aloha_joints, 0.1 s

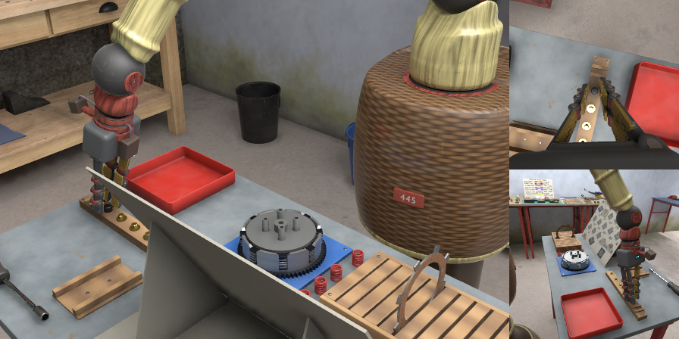R joints 35 35 31 78 -31 28 -104, 552 -449 43, 2 -31 -95, -100 -8 1, 23. Torso joints 271. Camera 1154 331 620, -71 -51 -49, -57 82 -3
[0.614, 0.612, 0.537, 1.362, -0.540, 0.490, -1.809, 0.18, 0.271]

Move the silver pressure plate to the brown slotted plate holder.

[0.615, 0.599, 0.536, 1.370, -0.538, 0.492, -1.812, 0.17, 0.271]
